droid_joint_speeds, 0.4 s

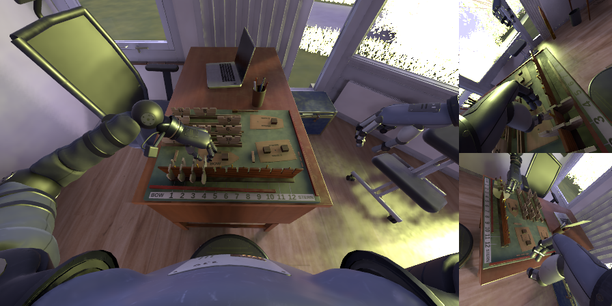R joints 77 101 -63 121 117 -68 -29, 383 -368 251, 0 0 -100, 65 76 0, 20, tips 15 29 125, 24 64 125, 6 64 125, -10 40 66, -21 39 60. L joints 52 48 -55 118 89 -68 -28, 428 89 117, 0 -8 -100, -6 100 -8, 14, tips 15 -32 124, 24 -61 125, 6 -61 125, -10 -41 58, -22 -41 52. Torso joints 606. Base. Head 0 54. Camera 133 1 568, 58 0 -82, 0 -100 0

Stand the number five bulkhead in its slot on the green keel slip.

[0.00, 0.00, 0.00, 0.00, 0.00, 0.00, 0.00, 0.79, 0.000, 0.000, 0.000, 0.000, 0.000, 0.000, 0.000, 0.000, 0.000, 0.000, 0.000, 0.000, 0.000, 0.000, 0.000, 0.19, -0.23, -0.05, -0.17, -0.68, 0.03, 1.05, 0.83, 0.000, 0.003, 0.000, 0.000, 0.000, 0.000, 0.000, 0.000, 0.000, -0.002, -0.003, 0.011, 0.001, 0.001, 0.012, 0.000, 0.000, 0.000, 0.000, 0.00, 0.00]
